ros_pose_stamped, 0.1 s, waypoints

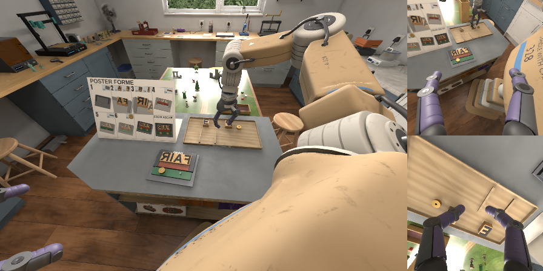R 378 -459 98, 0 1 -100, 37 93 1, 39, tips 0 -28 146, 0 28 147. L 262 86 346, 13 -77 -63, -95 -28 16, 126, tips 0 75 146, 0 -74 147. Base. Head -42 47. Camera 79 -55 545, 51 -46 -73, -67 -74 0
right_pose: {position: {x: 0.3784, y: -0.4589, z: 0.0983}, orientation: {x: -0.186, y: -0.983, z: -0.004, w: 0.001}}
right_gripper: {position: 0.0387}
right_thumb: {thumb_x: 0.0000, thumb_y: -0.0276, thumb_z: 0.1458}
right_index: {index_x: 0.0000, index_y: 0.0276, index_z: 0.1468}
left_pose: {position: {x: 0.2617, y: 0.0862, z: 0.3464}, orientation: {x: 0.744, y: -0.512, z: 0.297, w: 0.310}}
left_gripper: {position: 0.1261}
left_thumb: {thumb_x: 0.0000, thumb_y: 0.0746, thumb_z: 0.1460}
left_index: {index_x: 0.0000, index_y: -0.0741, index_z: 0.1465}
base: {forward: 0.0000, left: 0.0000, turn_left: 0.000}
head: {pan: -0.733, tilt: 0.816}

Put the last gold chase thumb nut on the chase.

right_pose: {position: {x: 0.3684, y: -0.5318, z: 0.0883}, orientation: {x: -0.141, y: -0.990, z: -0.001, w: -0.001}}
right_gripper: {position: 0.0388}
right_thumb: {thumb_x: 0.0000, thumb_y: -0.0282, thumb_z: 0.1459}
right_index: {index_x: 0.0000, index_y: 0.0277, index_z: 0.1467}
left_pose: {position: {x: 0.2618, y: 0.0862, z: 0.3464}, orientation: {x: 0.744, y: -0.512, z: 0.298, w: 0.310}}
base: {forward: 0.0001, left: 0.0001, turn_left: 0.000}
head: {pan: -0.729, tilt: 0.817}
